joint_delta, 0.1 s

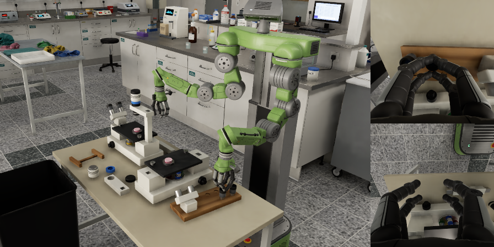R joints 57 -22 88 45 122 147 -27, 300 -529 155, 0 4 -100, -1 100 4, 46, tips 19 -31 147, 18 31 147, -18 31 147, -18 -31 147. L joints 4 -18 64 63 128 138 -62, 476 225 85, 1 0 -100, 100 -9 1, 0, tips 18 7 146, 18 -4 146, -18 -6 146, -18 5 146. Torso joints 659. Base. Camera 1471 1190 976, -57 -72 -39, -79 62 2

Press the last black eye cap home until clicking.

R455453499522530495329499t500500500i500500500m500500500r500500500 L506496526502455561459500t501493496i500511494m500511495r500489495 T499 B500500500
